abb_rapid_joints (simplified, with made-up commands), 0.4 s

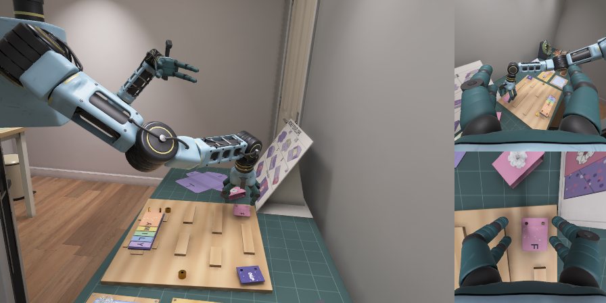R joints 46 15 -37 53 51 -74 45, 613 -148 62, 16 32 -93, 87 -49 -1, 66, tips 19 -41 131, 19 41 131, -19 41 131, -19 -41 131. L joints 30 23 -2 114 -80 83 -121, 452 77 453, 10 -98 -16, -99 -11 8, 112, tips 19 66 131, 19 -66 131, -19 -66 131, -19 66 131. Torso joints 783. Base. Camera 152 -887 481, 45 84 -29, 89 -45 7
T_ROB_R: MoveAbsJ [46.1,15.5,-36.7,53.0,50.6,-73.7,44.7], v10, fine, tool0;
T_ROB_R: g_MoveTo 66.2;
T_ROB_R: Set_thumb [18.6,-41.3,130.8];
T_ROB_R: Set_index [18.6,41.1,131.1];
T_ROB_R: Set_middle [-18.6,41.3,130.7];
T_ROB_R: Set_ring [-18.6,-41.4,131.1];
T_ROB_L: MoveAbsJ [30.5,22.9,-2.2,114.4,-79.9,83.0,-121.2], v10, fine, tool0;
T_ROB_L: g_MoveTo 111.7;
T_ROB_L: Set_thumb [18.6,66.1,131.0];
T_ROB_L: Set_index [18.6,-66.2,131.0];
T_ROB_L: Set_middle [-18.6,-66.2,131.0];
T_ROB_L: Set_ring [-18.6,66.2,131.0];
Set_torso [783.5];
Set_base [0.0,0.0,0.0];

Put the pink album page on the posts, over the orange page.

T_ROB_R: MoveAbsJ [48.3,13.5,-36.7,47.1,50.4,-71.6,42.5], v60, fine, tool0;
T_ROB_R: g_MoveTo 66.7;
T_ROB_R: Set_thumb [18.6,-41.5,130.8];
T_ROB_R: Set_index [18.6,41.4,131.1];
T_ROB_R: Set_middle [-18.6,41.1,130.7];
T_ROB_R: Set_ring [-18.6,-41.3,131.1];
T_ROB_L: MoveAbsJ [30.5,22.9,-2.2,114.3,-79.9,83.1,-121.2], v10, fine, tool0;
Set_base [-0.1,0.1,0.0];
